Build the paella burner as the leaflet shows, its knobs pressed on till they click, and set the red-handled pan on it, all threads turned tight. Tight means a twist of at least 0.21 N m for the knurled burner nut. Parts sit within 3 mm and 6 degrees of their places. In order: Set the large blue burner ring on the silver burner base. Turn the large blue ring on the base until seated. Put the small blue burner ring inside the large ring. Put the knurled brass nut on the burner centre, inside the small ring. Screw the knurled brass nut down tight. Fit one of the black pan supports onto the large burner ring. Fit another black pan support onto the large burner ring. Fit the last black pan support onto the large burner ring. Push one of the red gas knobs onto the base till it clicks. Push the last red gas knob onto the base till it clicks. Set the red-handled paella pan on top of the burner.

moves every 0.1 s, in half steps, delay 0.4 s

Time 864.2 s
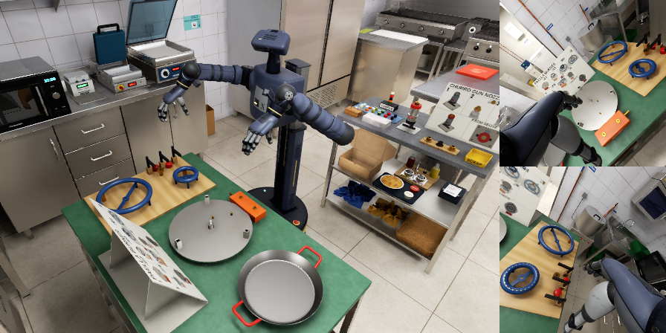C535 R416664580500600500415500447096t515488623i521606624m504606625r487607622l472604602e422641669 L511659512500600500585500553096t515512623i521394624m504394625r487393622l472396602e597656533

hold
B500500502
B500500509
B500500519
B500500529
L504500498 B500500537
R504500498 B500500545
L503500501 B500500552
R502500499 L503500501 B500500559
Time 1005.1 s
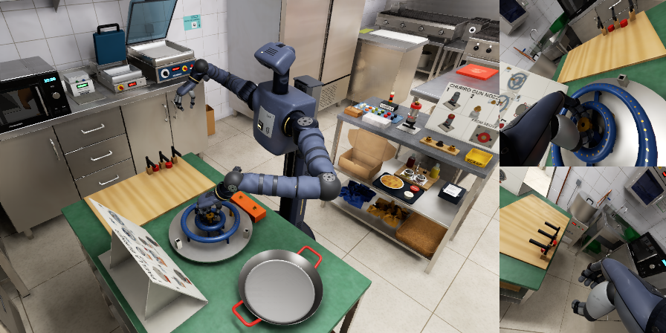C535 R419677632500600500414500449036t515522624i521572625m504573626r487573622l472575610e467668709 L467713471501600500592499462022t518472624i524436625m506434625r490460558l479461552e567664457

L495498497499504502500t499501500i500498500m500498500r500501501
L497498498499490502500t498502500i500497500m500496500
L498500499500458500500t498503500i500496500m500495500
L500502500501426498500t497505499i500495500m500496500r500500503l500500503
L502500501500414500500t497504500
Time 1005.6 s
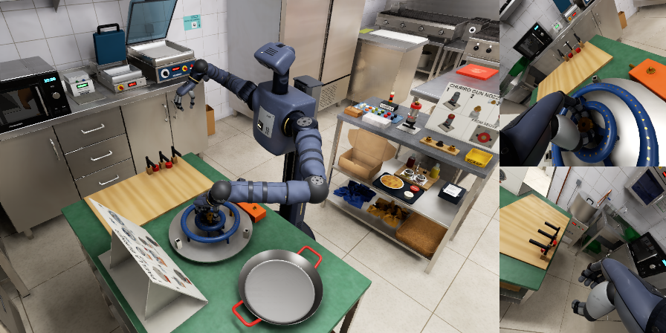C535 R419677632500600500414500449036t515522624i521572625m504573626r487573622l472575610e467668709 L467713471500600500568500426025t519474624i524435625m506433624r490460558l479460552e559667457

L502498501499416502500t498502500m500499501r500501503l501501503
L499498502499418502500i500499501r500499504l500500502
L499500502502418501500
L500500500502416501500t500499500r500499503l500500502
L500500500500410500500r500500502
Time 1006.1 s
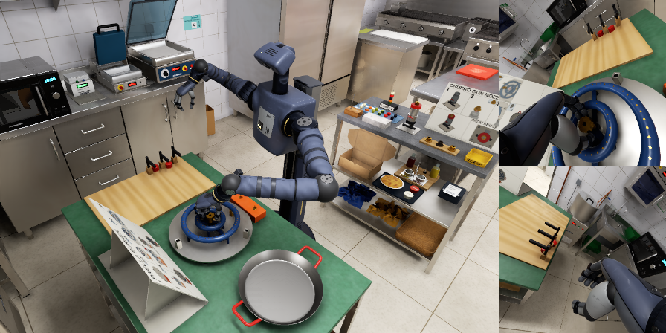C535 R419677632500600500414500449036t515522624i521572625m504573626r487573622l472575610e467668709 L466713470501600499598499479036t516480624i524429625m506428625r490461561l478461555e568664457

L498500499500406500500l501500502
L497500501500406500500
L497500501498420499500
L500500500498456499500l500500501
hold
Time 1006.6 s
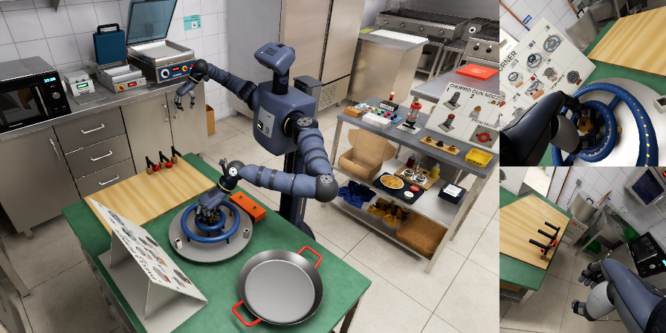C535 R419677632500600500414500449036t515522624i521572625m504573626r487573622l472575610e467668709 L466713471500600501582500557036t515479624i524428626m506428626r490460565l479461558e563666457

hold
L500500500
L498500499501484498500
L498500499501448498500
L499500502500434500500t500495500i500506500m500505500
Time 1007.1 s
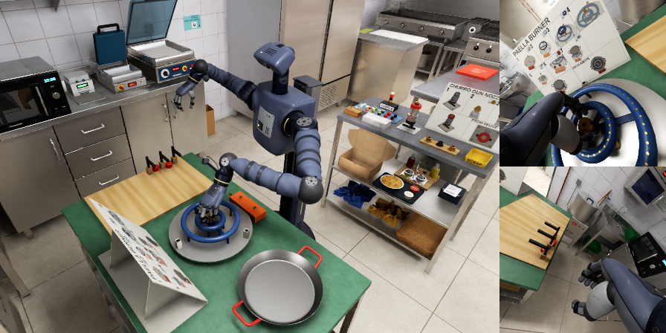C535 R419677632500600500414500449036t515522624i521572625m504573626r487573622l472575610e467668709 L466713471499600500557500582036t515479624i524428626m506428626r490460566l479461559e555668457

hold
L500500500498494499500i500506500m500506500
L503500499498508499500t499499500m500500499
L503500499500526500500t500492498i499505498m500504498l500500499
L500500500501566498500t501481495i499510497m500509497r500500498l500500498
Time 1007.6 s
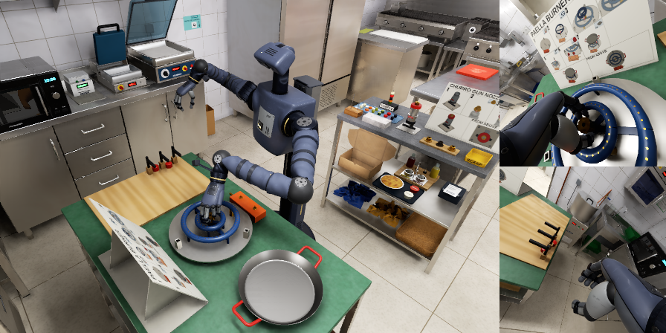C535 R419677632500600500414500449036t515522624i521572625m504573626r487573622l472575610e467668709 L466713471500600500527500596031t516476624i524431626m506430626r490460566l479461560e546670458

L500500500501598498500t502475492i498513496m500512496r500500497l501500497
L504500498500610500500t502474491m499512496
L504500498501606503500t501474491r500500497l501499497e583478498
L502498497501596503500t499475491r500500497
L500498496502590501500t498476492l500500498
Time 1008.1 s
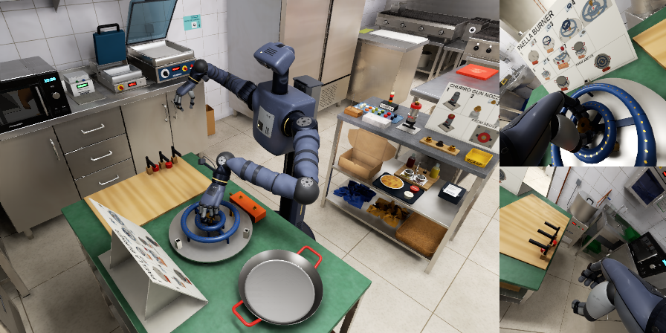C535 R419677632500600500414500449036t515522624i521572625m504573626r487573622l472575610e467668709 L466713471501600500557499582022t517473624i524437625m506434625r490460564l479461558e551669457

L500498496502586501500t497478492m501510496r500500497l500500498
L499498495501582503500t497481493i499509497m501508497l500500498e498494499
L499498495501582503500t496484495i499507498m501507498r499499497l500499498
L498498496500588500500t495486496i499506498m500506498
L498500496500594500500t495488496i499505498m500505498
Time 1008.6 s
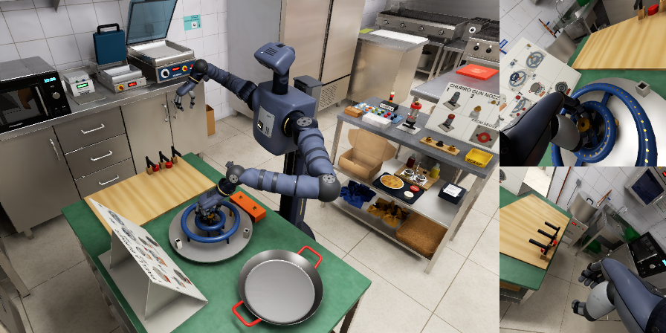C535 R419677632500600500414500449036t515522624i521572625m504573626r487573622l472575610e467668709 L466713471501600500600499496021t518472624i523437625m505435625r491460560l479461554e569665457

L496498495502570501500t498494498i500502499m500502499r501500500
L495498497502534501500t501500500i500500501m500500499r501501501l500501501
L497498498500506500500t500501500i500499500m500499500
L497498498500492500500t499502500i500498500m500497500
L498500499500464500500t499503499i500496499m500496500
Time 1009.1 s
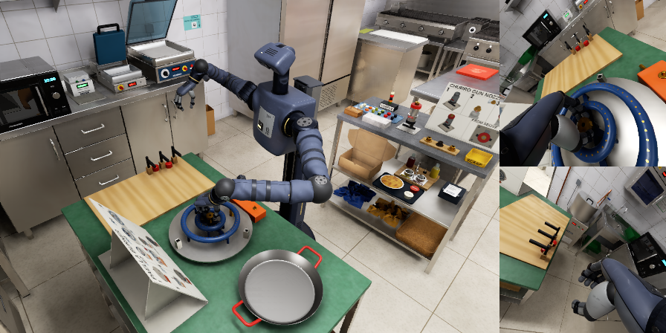C535 R419677632500600500414500449036t515522624i521572625m504573626r487573622l472575610e467668709 L467713471501600500570499429023t518473624i524436625m507434625r490459557l479460552e559667457

L500502500500432500500t498504500i499493500m500496500r500500502l501500502
L502500501500416500500t497504500i499493500m500497500
L502498501499416502500t497502501i500496501r499499505l500499504
L499498502499418502500i500499500r499500503l500500503e528484500
L499500502502418501500i500501500l500500504
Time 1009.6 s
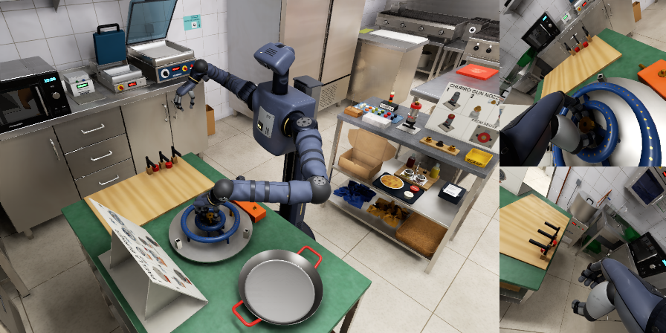C535 R419677632500600500414500449036t515522624i521572625m504573626r487573622l472575610e467668709 L466713470501600500580499440030t519477624i524432625m507430625r491460558l478461553e561667457

L500500500502416501500r500500502e490512501
L500500500500412500500r500500502
L498500499500408500500r500500502
L497500501500406500500r500500502
L499500502498404499500
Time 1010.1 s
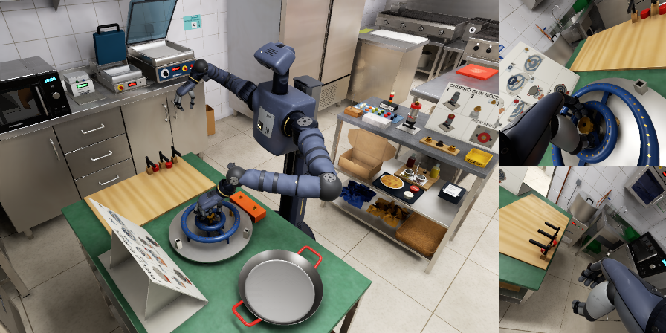C535 R419677632500600500414500449036t515522624i521572625m504573626r487573622l472575610e467668709 L466713471500600500598499522036t516479625i524428625m507428625r490460563l479461559e568665457

L500500500498404499500e410502506
L500500500499414497500t499494500i500505500m500504501
L500500500499452497500
L502502501499488497500i500505500m500504500
L503502499501506498500t500499500i500501500m500501500
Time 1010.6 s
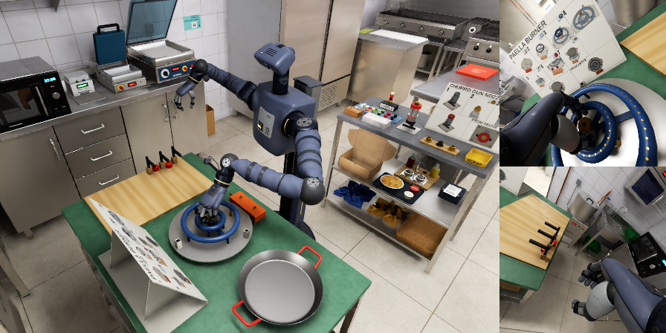C535 R419677632500600500414500449036t515522624i521572625m504573626r487573622l472575610e467668709 L466713471499600500553500584036t516479625i524428625m507428625r490460566l479461559e556669457

L501502498501520498500t501489497i500504499m500505498r500499498l500500499
L501502498501556498500t502480494i499508498m499509497r500500497l500500497
L501500498500592500500t502474491i499511497m499511496e585484491
L501500498500606500500t502473490i498511496m499512495r500500497
L501500498500606500500t501472490i498512496m500513495r500500497l501499498
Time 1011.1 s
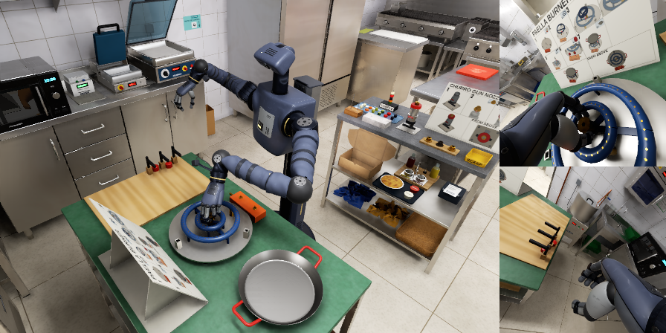C535 R419677632500600500414500449036t515522624i521572625m504573626r487573622l472575610e467668709 L466713471500600500530500595028t515475625i524433625m507432626r490460566l479461559e546669458

L499498497501598503500i498513496l501499498e560478501
L499498497501588503500r500500497l501499498
L498498496502582501500l500500498
L498498496502582501500
L498498496501584503500t500473491m500511496r500499497l500500498
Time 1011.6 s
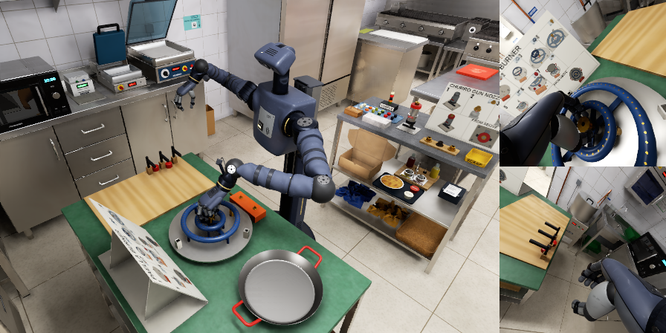C535 R419677632500600500414500449036t515522624i521572625m504573626r487573622l472575610e467668709 L467713471502600500591499541023t516472624i523434625m506434625r490460561l479460555e564666457

L497498498501586503500
L497498498502588501500t499474491i499512496l500499498
L497498498502582501500t499483495i499508498m500507498l500500499
L496498500502550501500t500496499i500502499m500502499r500500501l500500501
L496498500500518500500t500501500i499499500m500499500
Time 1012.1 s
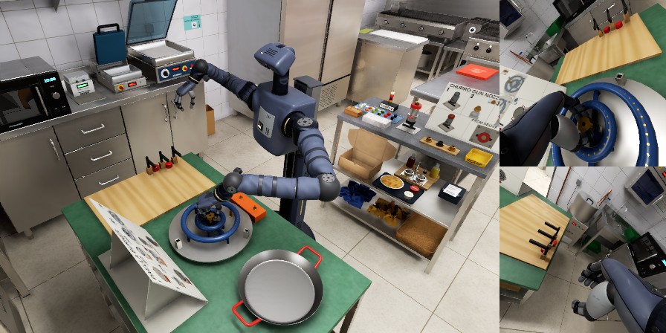C535 R419677632500600500414500449036t515522624i521572625m504573626r487573622l472575610e467669709 L467713471501600499594499465023t517473624i524434625m506434625r490460558l479460553e568664457

L497498501500500500500t500502500i499498500m500498500
L498498499500482500500t499503500i499496500m500496500
L500500500500448500500t499505500i500495500m500495500r500500501l500501501e538486499
L500500500500422500500i500497500r500501504l500500502
L502498501499416502500t499502500i500498500l500500503
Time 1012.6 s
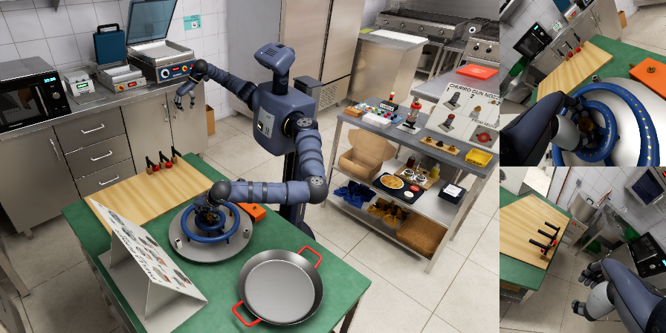C535 R419677632500600500414500449036t515522624i521572625m504573626r487573622l472575610e467669709 L466713471500600500568500427027t517475625i524433625m506433625r491459558l478459553e558667457

L501500503499418502500r500501503l500500503
L499500502502418501500r500500502l500500503
L500500500502416501500t499499500r500500502
L500500500500414500500r500500502l500500502
L499500502500412500500r499499503l501501502e464502497
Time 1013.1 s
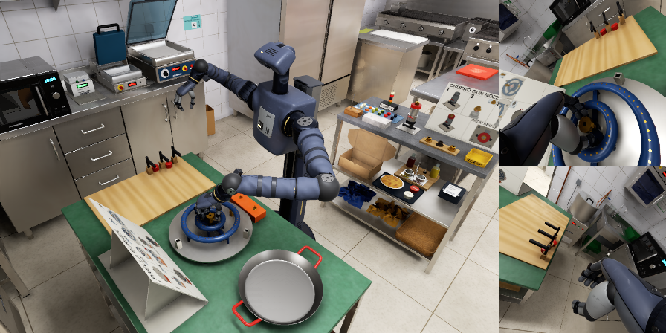C535 R419677632500600500414500449036t515522624i521572625m504573626r487573622l472575610e467668709 L466713470501600499597499475036t516480625i523428625m506428625r491460561l478459555e567664457

L498498499500410500500
L498498499498410499500
L500502500498438499500r500500501
L500500500498474499500
Le491494499
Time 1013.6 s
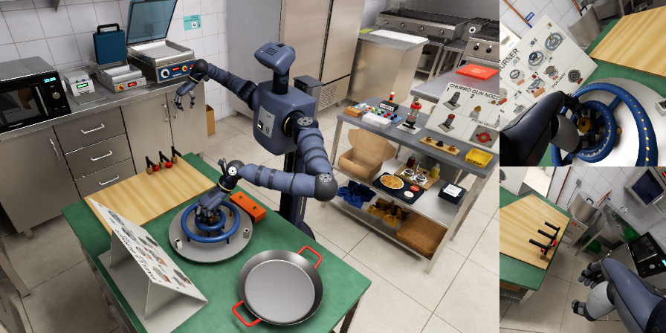C535 R419677632500600500414500449036t515522624i521572625m504573626r487573622l472575610e467668709 L466713471500600501581500559036t515479625i523428625m506428625r490460565l479460559e563664456

hold
hold
L498500499500504500500t500497500i500501501m500502501
L500502500500506500500t500489500i500509501m500510501
L500502500500506500500t500495499i500501500m500502500
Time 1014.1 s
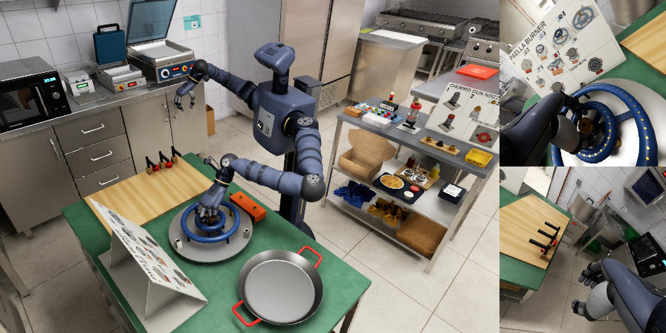C535 R419677632500600500414500449036t515522624i521572625m504573626r487573622l472575610e467668709 L466713471500600500561500579036t515479625i523428625m506428625r490460566l479461559e556665457

L500500500500510500500t501488497i500504499m500504498r500500498l500500499
L500500500500520500500t502479493i499506497m500506496r500500497l500500497
L498500499500532500500t502473490i499511496m499510495
L499498497500542500500t502475491i499509497r500500497
L498498496500548500500t502473491i499511497m500512496r500500497l501499498
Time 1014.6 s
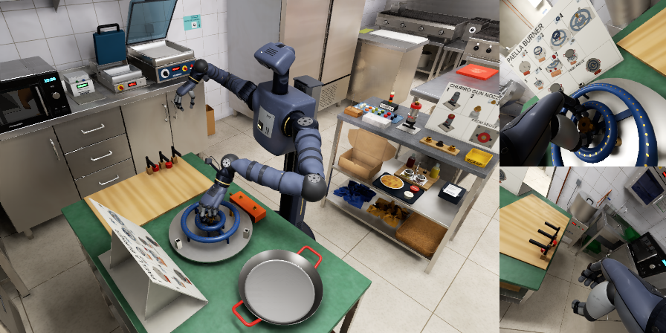C535 R419677632500600500414500449036t515522624i521572625m504573626r487573622l472575610e467668709 L466713471500600500565500576028t515475625i523432626m506432626r490460566l479461559e557665456

L497498498502550501500l501499498
L497498498502552501500t501474491r500500497l501499498
L497498498499552502500l500500498
L498498499499552502500r500499497l500500498
L498498499502552501500e509490501
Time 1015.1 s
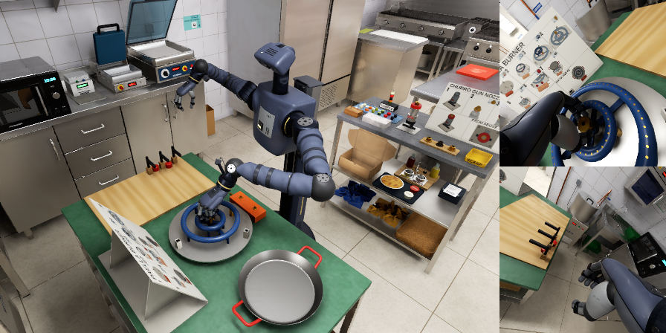C535 R419677632500600500414500449036t515522624i521572625m504573626r487573622l472575610e467668709 L467713471501600500587499549023t516472624i523434624m506434624r490460561l479460555e563664456

L496498500502550501500r500499498l500499498
L496498500499538502500
L497498501499524502500
L497498501502518501500t500473490m499510496r500499499
L496498500502518501500
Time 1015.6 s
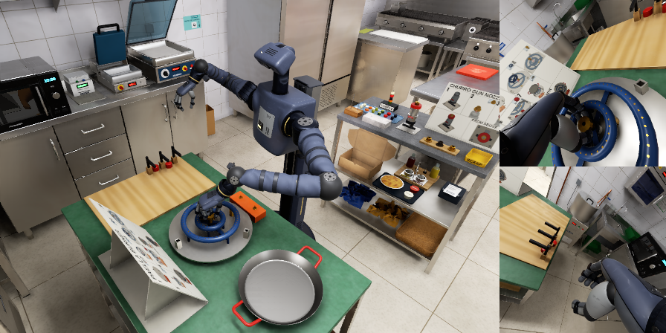C535 R419677632500600500414500449036t515522624i521572625m504573626r487573622l472575610e467668709 L467713471501600500600499499023t516472624i524434625m506435624r490459558l479459552e569663457

L497498501500518500500
L497498501500520500500t499473490r499499499
L496498500500532500500
L496498500500542500500
L497498501502530501500
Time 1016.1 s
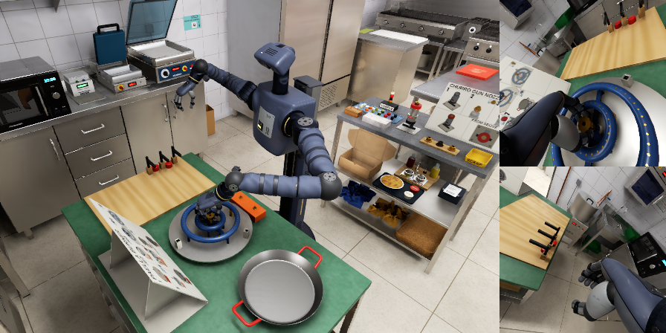C535 R419677632500600500414500449036t515522624i521572625m504573626r487573622l472575610e467668709 L467713471500600500598500480023t517472624i523434625m506435624r490458556l478459551e569663457

hold
hold
hold
L496498500499498502500t499486496i499506498m500505498
L496498500500496500500t501500500i500500501m500501500
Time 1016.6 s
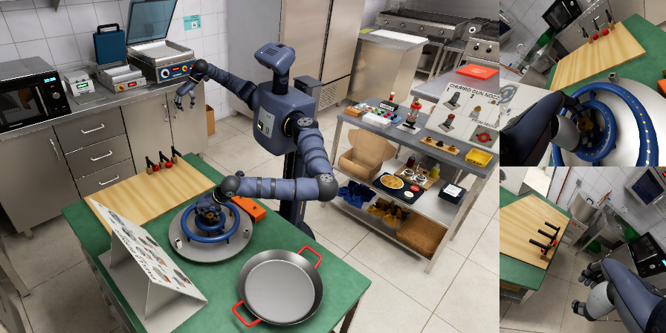C535 R419677632500600500414500449036t515522624i521572625m504573626r487573622l472575610e467668709 L467713471500600500591500458023t517472624i523434625m506435624r490458556l478458551e566664457

L497498501500494500500t500501500i500498500m500498500
L497498501500488500500t500502500i500497500m500497500
L497500501500462500500t499502500i500496500m500496500
L500500500500434500500t499502499i500497500
L501500503500422500500i500499500m500498500
L501498503500420500500e497508501
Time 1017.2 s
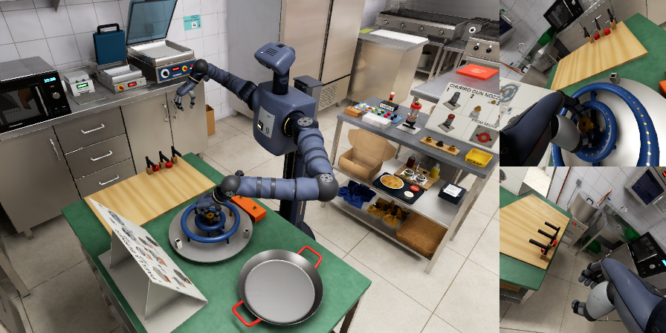C535 R419677632500600500414500449036t515522624i521572625m504573626r487573622l472575610e467668709 L466713471500600500592500460026t517475624i523433625m506434625r490458556l478458551e566664457

L499500502500416500500t500501500m500499500r500500503l500501502e481526500
L498502499500406500500i500499500m500498500r500501504l501502505
L498500499499414502500t499501501r501503504l500501504
L500498500497452501500m501499501r500501505
Ll500500502
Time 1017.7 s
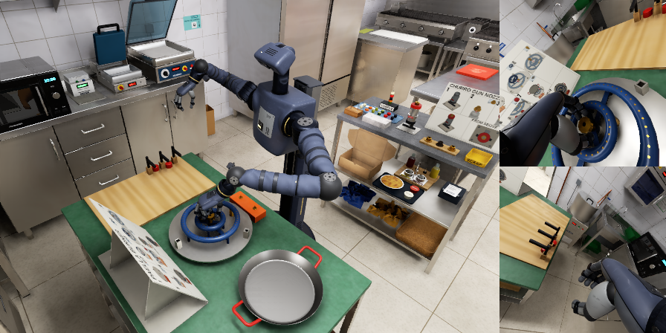C535 R419677632500600500414500449036t515522624i521572625m504573626r487573622l472575610e467668709 L466713471501600500599499515033t516478623i523429625m506430625r490458556l478458551e569664457

Li500499500r500500504
L500500500501500498500r500500502
L500500500r500500502l500500502
Lr500500502
Lt500493500i500505501m500506500l501501502
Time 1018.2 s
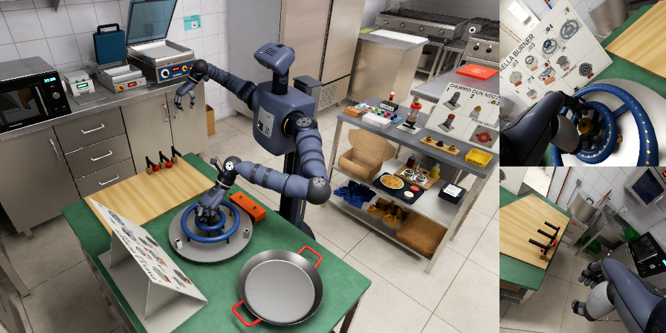C535 R419677632500600500414500449036t515522624i521572625m504573626r487573622l472575610e467668709 L466713471500600499576501565036t515479624i523429625m506428625r490459563l478460556e561668457

L500500500500502500500t500489500i500511501
L500500500500506500500t500495500i500510500m500506500
L501500498500508500500t500501500m500506500
L501500498500508500500t500490497i499504498m500505498r500500499
L500500500500510500500t501478494i499509497m499508496r500500497l500500498
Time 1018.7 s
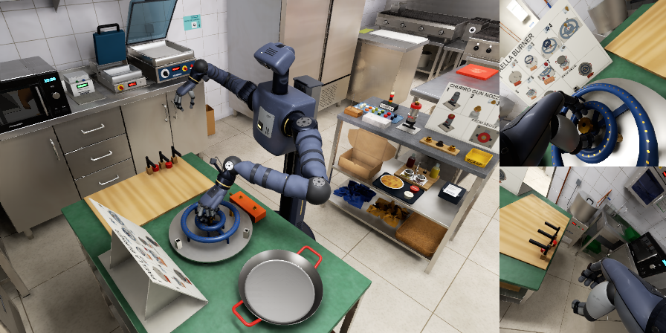C535 R419677632500600500414500449036t515522624i521572625m504573626r487573622l472575610e467668709 L466713471500600500576500565030t515476625i524430626m507431626r490460566l478461559e561668457

L500500500500512500500t502468489i498513495m499512494l501500497
L501500498500512500500r500500497
L499500497499512502500i498514495m500513495r500500497l501499497
L498498499499512502500t500471489r500500497
L499498497500518500500r500500497l500500498
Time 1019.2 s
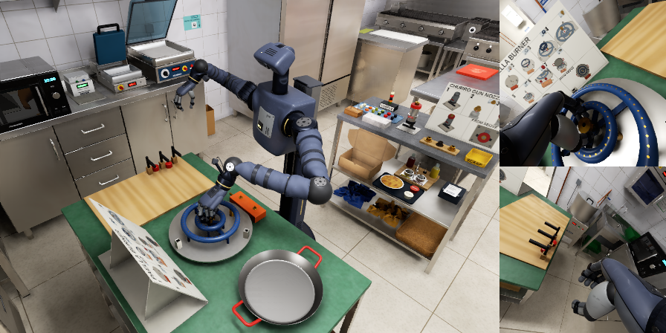C535 R419677632500600500414500449036t515522624i521572625m504573626r487573622l472575610e467668709 L466713471500600500581500559023t516473625i524436625m506435625r490460565l479461558e562668457

L499500497500534500500r500500497l500500498
L498500499500546500500
L498500499500552500500t499471489r500499497l500499498
L499500497502546501500
L498498499502534501500
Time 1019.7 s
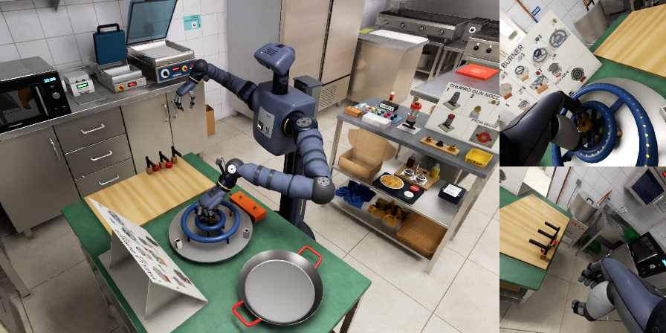C535 R419677632500600500414500449036t515522624i521572625m504573626r487573622l472575610e467668709 L466713471500600500587500549022t517473625i524437625m506435625r490460561l479460555e565667457

L498498499500524500500t497471489r500499499l500499499
L498500499499518502500
L498498499499518502500
L500498500500518500500t494471489m500511495r499499499l500499499
L498500499500524500500e498492499
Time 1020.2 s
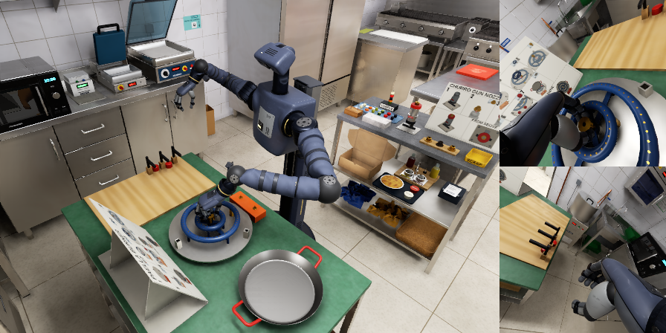C535 R419677632500600500414500449036t515522624i521572625m504573626r487573622l472575610e467668709 L466713471501600500599499512021t519473625i524436625m506436625r490459557l479460552e569667457

L498500499500538500500
L500498500502542501500
L499500502502534501500t492471489r500499500
L499500502500524500500
L499498502500520500500
